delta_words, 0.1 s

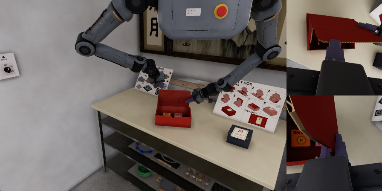R 302 565 1235, -65 57 49, 11 -57 81, 8. L 116 431 1176, 40 76 51, 91 -25 -34, 0. Base. Camera 1533, -1 39 92, 100 2 0

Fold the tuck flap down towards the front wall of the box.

R down 3 near 3 tipnear 1 cw 1 tipleft 1 close 3 L right 28 up 12 away 11 tipnear 6 cw 6 tipright 6 B500500500
